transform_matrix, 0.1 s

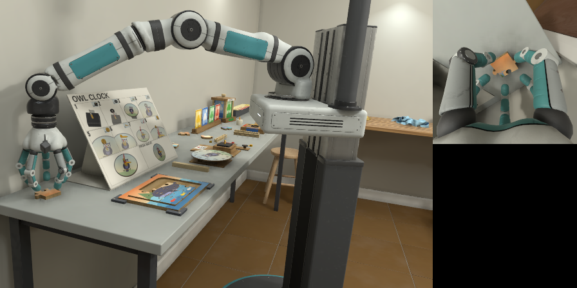R 743 230 43, 0 0 -100, 87 -50 0, 64, tips 0 -40 147, 38 -12 147, 24 32 147, -23 33 147, -38 -12 147. Base. Camera 336 1146 388, -5 -97 -23, -100 3 6
matrix: 0.501 0.866 0.001 0.743 0.866 -0.501 0.001 0.230 0.001 0.001 -1.000 0.043; gripper: 0.064; thumb: 0.000 -0.040 0.147; index: 0.038 -0.012 0.147; middle: 0.024 0.032 0.147; ring: -0.023 0.033 0.147; little: -0.038 -0.012 0.147
base: 0.000 0.000 0.000

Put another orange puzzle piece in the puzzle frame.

matrix: 0.501 0.865 0.003 0.743 0.865 -0.501 0.001 0.230 0.002 0.002 -1.000 0.038
